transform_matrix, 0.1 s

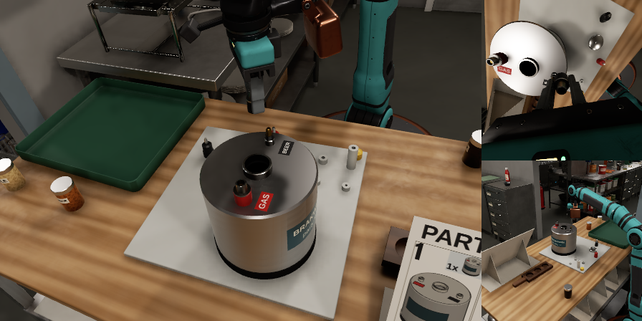R 694 -14 283, 0 0 -100, -68 -73 0, 27. Base. Camera 1112 296 652, -54 -47 -70, -57 82 -11
matrix: 0.734 -0.679 0.003 0.694 -0.679 -0.734 0.002 -0.014 0.001 -0.003 -1.000 0.283; gripper: 0.027
base: 0.000 0.000 0.000

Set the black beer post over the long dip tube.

matrix: 0.929 -0.371 0.001 0.699 -0.371 -0.929 0.003 0.012 0.000 -0.003 -1.000 0.285; gripper: 0.000
